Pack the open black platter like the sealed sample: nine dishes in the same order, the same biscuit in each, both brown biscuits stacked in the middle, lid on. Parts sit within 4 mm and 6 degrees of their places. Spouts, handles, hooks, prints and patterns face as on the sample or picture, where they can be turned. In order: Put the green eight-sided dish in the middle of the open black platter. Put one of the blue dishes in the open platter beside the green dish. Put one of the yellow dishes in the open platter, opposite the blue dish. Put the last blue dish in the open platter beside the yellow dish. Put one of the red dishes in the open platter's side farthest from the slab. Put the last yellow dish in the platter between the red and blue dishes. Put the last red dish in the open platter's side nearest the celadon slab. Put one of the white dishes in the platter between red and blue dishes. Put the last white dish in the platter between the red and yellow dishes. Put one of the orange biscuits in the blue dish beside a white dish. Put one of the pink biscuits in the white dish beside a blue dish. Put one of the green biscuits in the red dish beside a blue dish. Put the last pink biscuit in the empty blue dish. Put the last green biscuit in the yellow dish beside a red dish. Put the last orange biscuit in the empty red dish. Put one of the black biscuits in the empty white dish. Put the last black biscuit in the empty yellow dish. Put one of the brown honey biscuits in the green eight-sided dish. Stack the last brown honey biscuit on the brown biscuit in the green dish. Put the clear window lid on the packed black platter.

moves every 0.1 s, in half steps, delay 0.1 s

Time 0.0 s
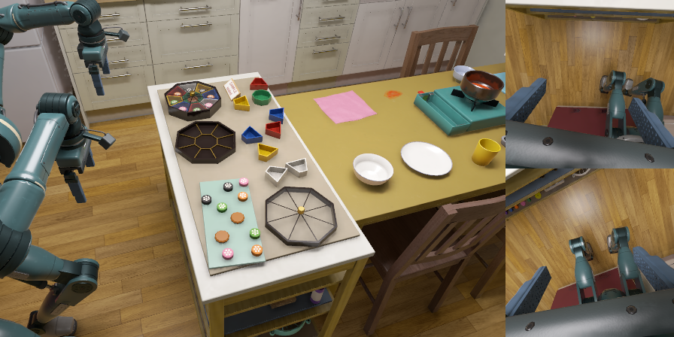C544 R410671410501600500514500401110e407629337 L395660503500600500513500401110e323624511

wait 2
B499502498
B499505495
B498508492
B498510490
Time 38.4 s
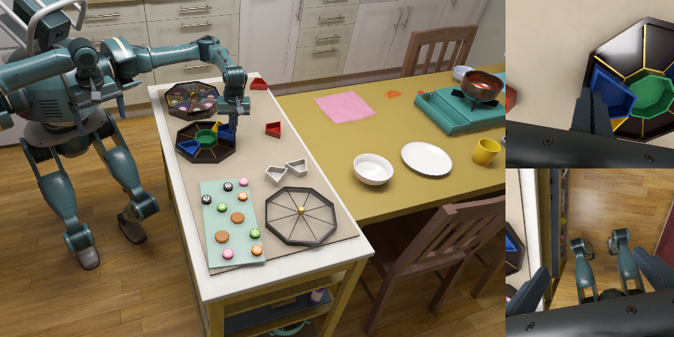C544 R402671467501600500422500437110e338629433 L494713521500600500400500495002e467672590

hold
L500504500
L499510502
L499516502
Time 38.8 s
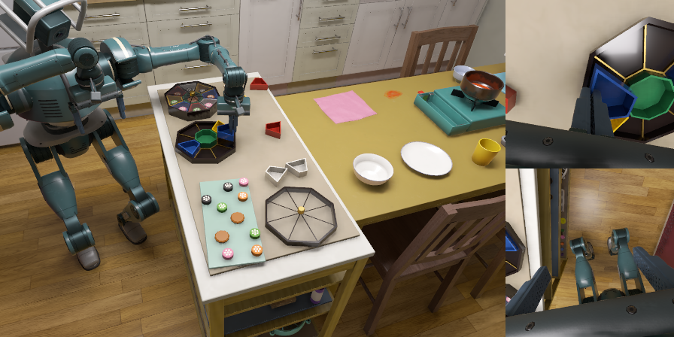C544 R402671467501600500422500437110e338629433 L494714521500600500400500495002e468672590

L500518500
L500520500
L500520500
L502520501
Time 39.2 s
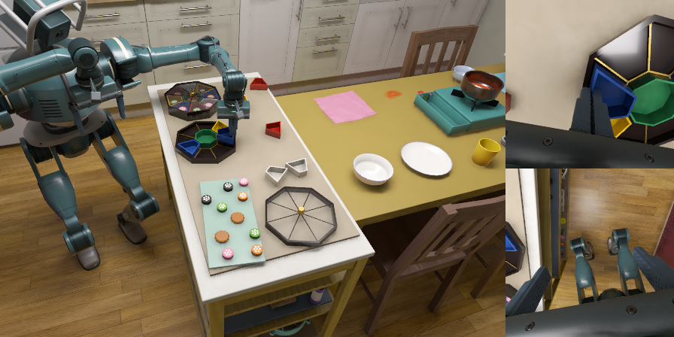C544 R402671467501600500422500437110e338629433 L494718521500600500400500495002e467673591

L504518500
L502514501
L500510500
L500508500
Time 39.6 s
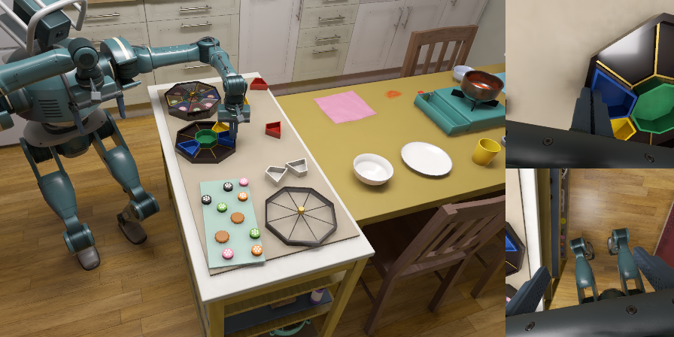C544 R402671467501600500422500437110e338629433 L494722521500600500400500495002e467674591

L498506499
L498504499
hold
hold
L500502500500500500518
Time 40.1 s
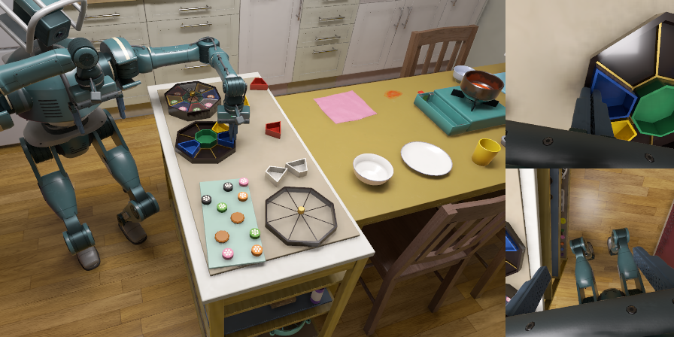C544 R402671467501600500422500437110e338629433 L494722521500600500400500495002e467674591

hold
hold
hold
L500494500
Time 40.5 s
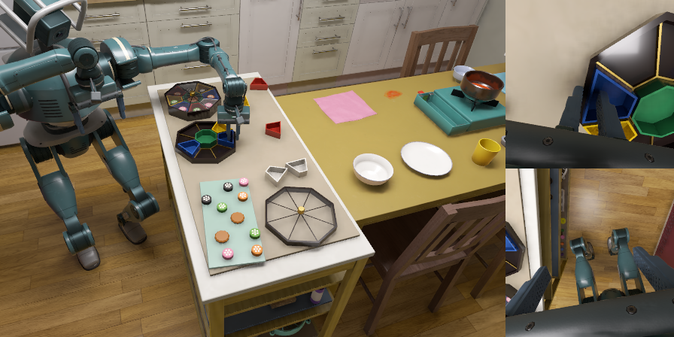C544 R402671467501600500422500437110e338629433 L494723521500600500400500495020e467674591

L500484500
L500472500
L500462500
L504464502
